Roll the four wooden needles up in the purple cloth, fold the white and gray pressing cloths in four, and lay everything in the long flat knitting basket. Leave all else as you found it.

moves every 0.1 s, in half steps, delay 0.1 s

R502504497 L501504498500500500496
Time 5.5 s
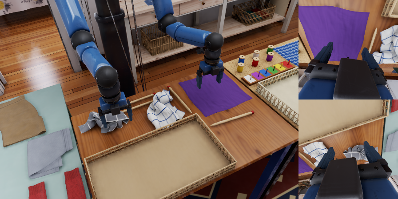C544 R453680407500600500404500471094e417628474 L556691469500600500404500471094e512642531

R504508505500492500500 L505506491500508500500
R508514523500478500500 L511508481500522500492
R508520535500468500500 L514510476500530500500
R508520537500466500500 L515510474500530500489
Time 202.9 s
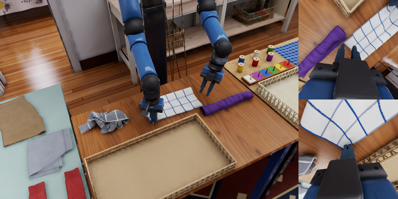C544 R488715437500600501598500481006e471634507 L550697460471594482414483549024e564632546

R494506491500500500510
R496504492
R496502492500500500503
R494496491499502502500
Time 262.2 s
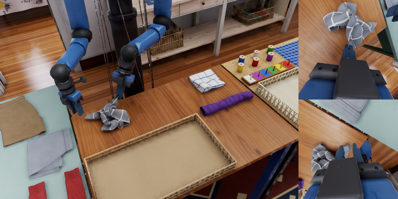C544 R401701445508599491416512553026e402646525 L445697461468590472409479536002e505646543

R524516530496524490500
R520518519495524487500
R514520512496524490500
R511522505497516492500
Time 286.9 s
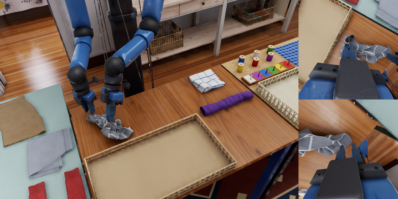C544 R408709451500600500413500548029e402646527 L442686415481588457431520570002e489634509

R496498494502530501500
R496498494500528500500
R498500495500516500500
hold
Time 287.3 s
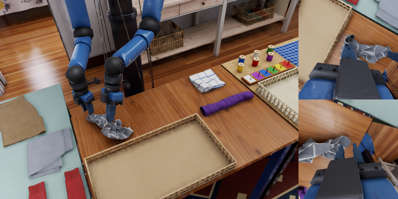C544 R408708450500600500421500562030e402646526 L442686415481588457431520570002e489634509

hold
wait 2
R499512491500506500500
R499518487500512500500
R500520485500514500500
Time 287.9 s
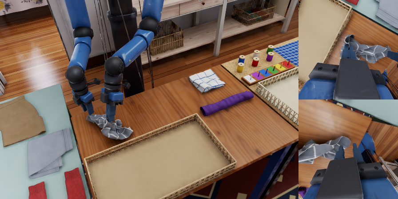C544 R407709449500600500424500565030e403646525 L442686415481588457431520570002e489634509

R499518487500512500500
R501518487500512500500
R502518490500512500500
R501518492500508500500
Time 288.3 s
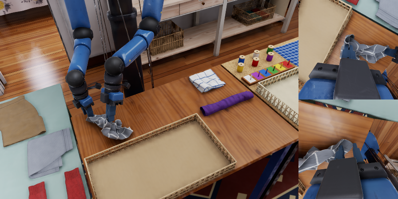C544 R408712447500600500430500572030e403646523 L442686415481588457431520570002e489634509

R500518494
R500516494
R502516494
R502516494
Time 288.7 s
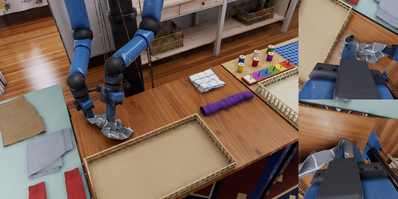C544 R408715446500600500432500573030e403645521 L442686415481588457431520570002e489634509

R502516496
R501512498
hold
hold
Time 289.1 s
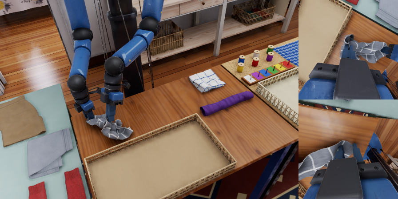C544 R408717446500600500432500573029e403645521 L442686415481588457431520570002e489634509

hold
hold
hold
hold
R501508498500500500494
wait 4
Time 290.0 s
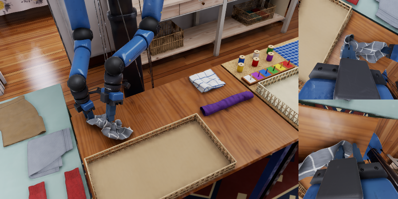C544 R408717446500600500432500573024e403645521 L442686415481588457431520570002e489634509

hold
R501508498500500500496
hold
hold
